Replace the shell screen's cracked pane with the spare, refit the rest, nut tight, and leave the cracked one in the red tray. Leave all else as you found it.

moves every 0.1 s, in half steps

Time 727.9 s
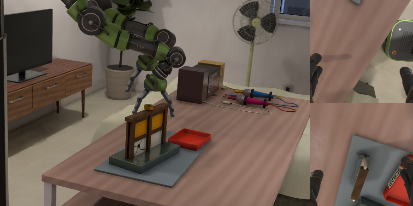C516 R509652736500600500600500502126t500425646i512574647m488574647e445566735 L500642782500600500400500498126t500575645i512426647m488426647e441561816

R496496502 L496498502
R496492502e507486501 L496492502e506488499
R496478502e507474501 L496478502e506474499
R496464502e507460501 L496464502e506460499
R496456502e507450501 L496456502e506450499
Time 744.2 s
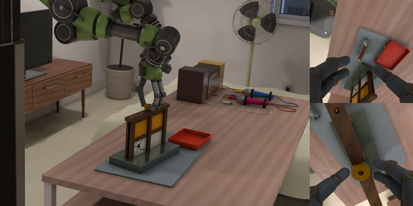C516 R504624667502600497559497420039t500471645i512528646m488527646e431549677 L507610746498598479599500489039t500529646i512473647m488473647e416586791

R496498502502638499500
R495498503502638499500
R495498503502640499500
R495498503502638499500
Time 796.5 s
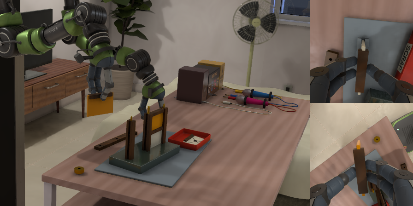C516 R467605620500600500439500579011t500485645i512513646m488514646e388579678 L508657727500600500593500464013t500515646i512485647m488485647e423585785

L498496501t500488494i500509496m500509496
L498490501
L498478501t500488495i500510496m500510496
L498462501
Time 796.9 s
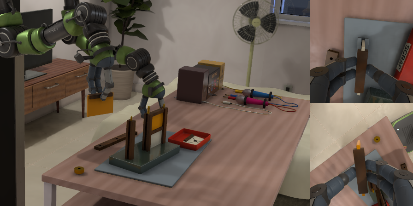C516 R467605620500600500439500579011t500485645i512513646m488514646e388579678 L508655727500600500593500464011t500514644i512486646m488486646e423585785

L498436501
L499402498
L498376492
L497358481
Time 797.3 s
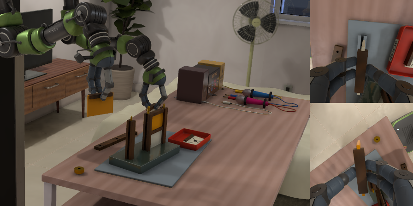C516 R467605620500600500439500580011t500485645i512513646m488514646e388579678 L508643727500600500593499464011t500514644i512486646m488486646e422585786

L493354467501502502500
L492356448501504502500
L486370425501508502500
L484384404500510500500
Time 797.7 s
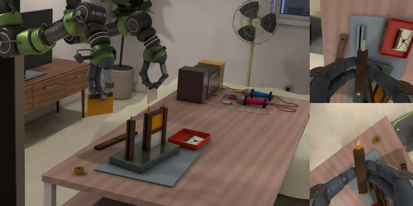C516 R467605620500600500439500580011t500485645i512513646m488514646e388579678 L506618718500600500592500461011t500514644i512486646m488486646e426584781

L480408385498510501500
Ri500490496m500493498 L479430370498512501500
L477454359501512502500
L475472352500512500500
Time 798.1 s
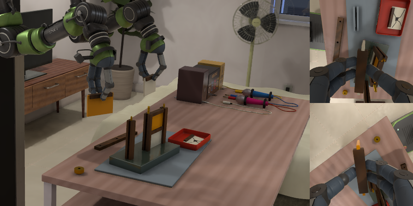C516 R467605620500600500439500579011t500485644i512513646m488514646e388579678 L503607696500600500589500455011t500514644i512486646m488486646e434580769

L474488350500512500500
L476500349498514501500
L475506356498514501500
L478508366498512501500
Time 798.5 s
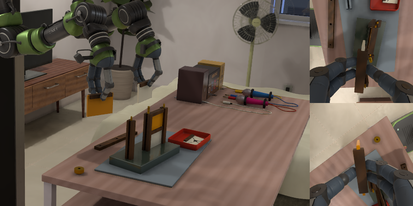C516 R467605620500600500439500580011t500485644i512513646m488514646e388579678 L499607672499600501586501449011t500514644i512486646m488486646e439573753

L480508390497510499500
L485504419
L489502451497504499500
hold
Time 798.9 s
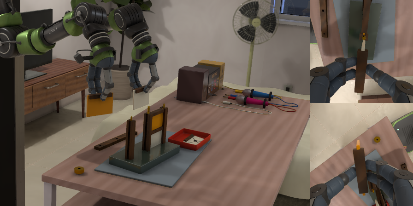C516 R467605619500600500439500579011t500485644i512513646m488514646e388579678 L497608658499600500584501446011t500514644i512486646m488486646e441567743

L497500495
hold
hold
hold
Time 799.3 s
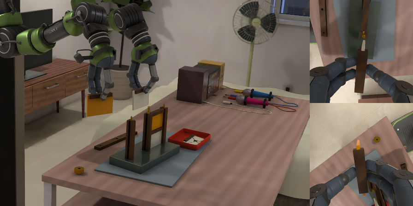C516 R467605620500600500439500579011t500485644i512513646m488514646e388579678 L497608658499600500584500446011t500514644i512486646m488486646e441566742

L501500502503500505500
L504504503505500509500
L504514503505500509500
L503524505
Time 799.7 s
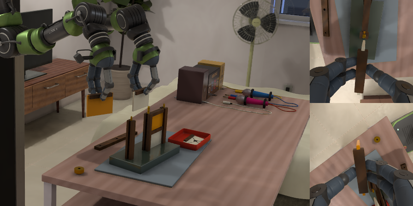C516 R467605620500600500439500580011t500485644i512513646m488514646e388579678 L498610657495600502584505446011t500514644i512486646m488486646e442565741

L501532506
L500532504
L498530505
L499524503
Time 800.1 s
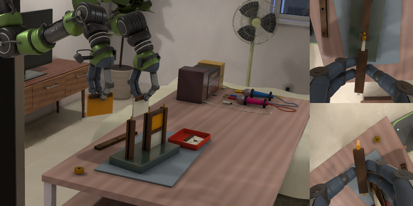C516 R467605620500600500439500579011t500485644i512513646m488514646e388579678 L498615658495600502584505446011t500514644i512486646m488486646e442565741

L499522503t500489496i500511496m500510496
L499520503
hold
hold
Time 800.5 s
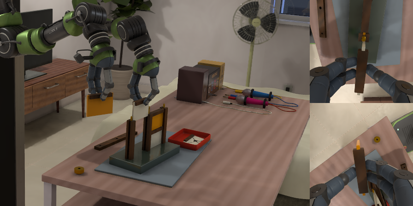C516 R467605620500600500439500579011t500485644i512513646m488514646e388579678 L498618658495600502584505446011t500514645i512486646m488486646e442565741

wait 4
L498498505
hold
hold
hold
L500512504t500488495i500512495m500511495
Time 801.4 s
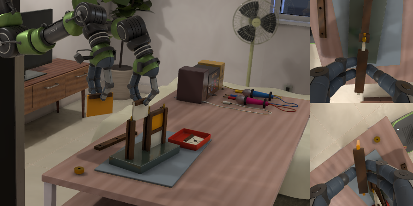C516 R467605620500600500439500580011t500485644i512513646m488514646e388579678 L498618658495600502584505446011t500514645i512486646m488486646e442565742

L499528503t500486495m500512495
L499556503i500513495
Rm500491497 L499578503
L497594504t500486494
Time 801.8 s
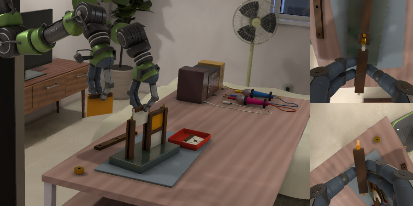C516 R467605620500600500439500580011t500485644i512513646m488514646e388579678 L498626658495600502584505446011t500514645i512486646m488486646e442565741

L497602504
L497600504
L499594503
L499576503
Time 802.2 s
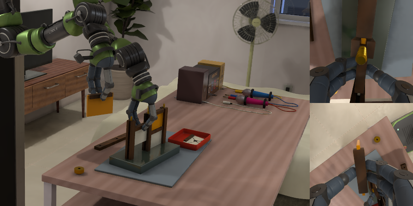C516 R467605620500600500439500579011t500485644i512513646m488514646e388579678 L498642658495600503584506446011t500514645i512486646m488486646e444563739

L499554503t500489496i500510496m500509497
L497530504t500496499i500503499m500503499
L497514504500500500500t500501500i500499500m500499500
Lt500502500i500498500m500498500
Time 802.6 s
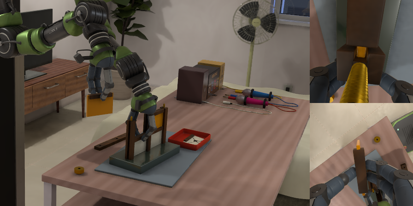C516 R467605620500600500439500579011t500485644i512513646m488514646e388579678 L498650658495600502584505446013t500515645i512485647m488485646e445559736

Lt500503500i500497500m500497500
Lt500504500i500496500m500496500
L500498504t500507500i500493500m500494500
Lt500506500
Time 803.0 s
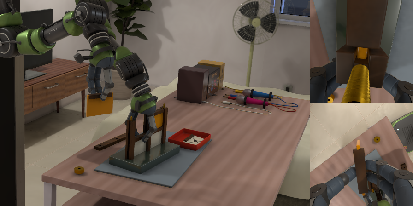C516 R467605620500600500439500579011t500485644i512513646m488514646e388579678 L498650658495600503584506446019t500518645i512482647m488482646e446559735

Lm500496500
hold
L499492503t500501500
L497480504
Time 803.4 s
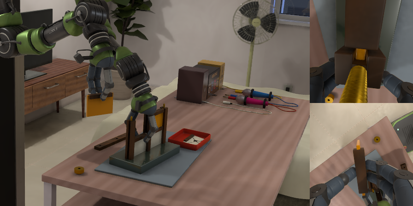C516 R467605620500600500439500580011t500485644i512513646m488514646e388579678 L498650658495600503584506446030t500524645i512477647m488477647e446559735

L497460504
L497434504
L497414504
L497398504
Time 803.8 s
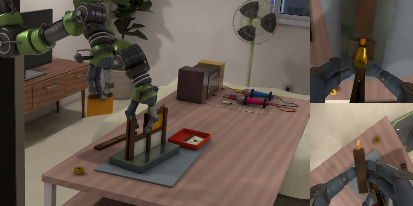C516 R467605620500600500439500579011t500485644i512513646m488514646e388579678 L498640658495600502584505446030t500524645i512477647m488477647e444563739

L498392505
L497388504
L494400517t500501500i500499500m500499500
L481422545500500500500
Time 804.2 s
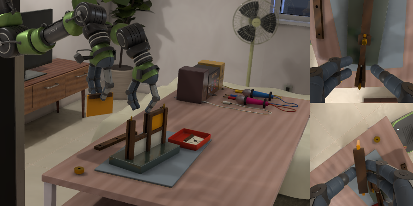C516 R467605620500600500439500579011t500485644i512513646m488514646e388579678 L497622659495600502584505446031t500524645i512477647m488477647e442566742

L467460577499500498500t500502500m500498500
L457498604i500499500
R503498510500498500500 L449530619498502496500t500502500i500498500m500498500
R510498518500496500500 L446546626
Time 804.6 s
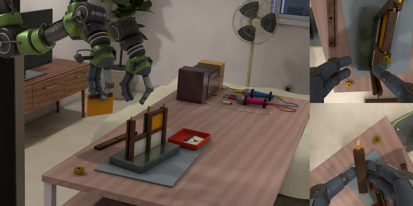C516 R467605620500600500439500579011t500485644i512513646m488514646e388579678 L491622675497600501584503445034t500526645i512475647m488475647e435575755

R524502535500492500500 L444554627t500502500i500498500m500498500
R543504556501486502500 L446556626499500498500t500501500
R561508578501480502500 L449564622498500496500t500501500i500498500m500498500
R576508597503476501500 L450574617t500501500
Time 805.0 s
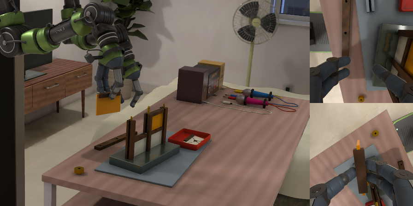C516 R474606629499600500433499574011t500485644i512513646m488514646e390579679 L482632694498600500583501445038t500528645i512473647m488473647e424583775

R586510610503472501500 L456592602
R590510617503472501500 L462608585499500498500t500501500
R588510614503472501500 L471616564
R579510602503474501500 L480616543
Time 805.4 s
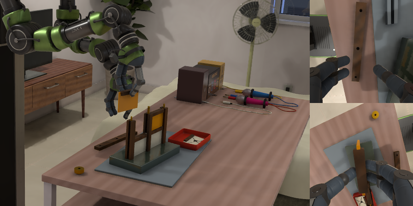C516 R489608647498600501422498563011t500485644i512513646m488514646e396577683 L477649708499600500583500445039t500529645i512473647m488472647e415586789

R564508583502478499500 L488598525
R545506562502484499500 L493574513
R528502539 L496544505
R513500520502496499500 L496522502
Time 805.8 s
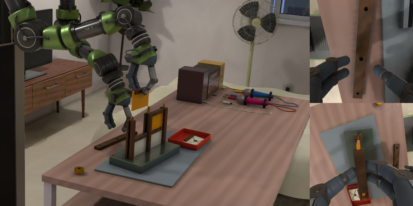C516 R497609657498600502417497556011t500485644i512513646m488514646e402575685 L476661710499600500583500445039t500529645i512472647m488472647e414586790

hold
hold
hold
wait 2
R497498499 L499498498
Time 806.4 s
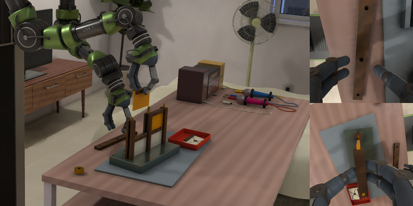C516 R497609657498600502417497555011t500485644i512513646m488514646e402575685 L476661710499600500583500445039t500529645i512472647m488472647e414586790

L501498497
hold
hold
L498500501
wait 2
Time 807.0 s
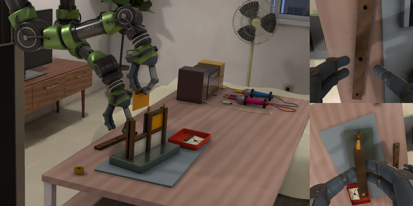C516 R497609657498600502417497555011t500485644i512513646m488514646e402575685 L476661710499600500583500445039t500529645i512472647m488472647e415586790

R498500501
R497504499
R497514499
R498524501
R498532501
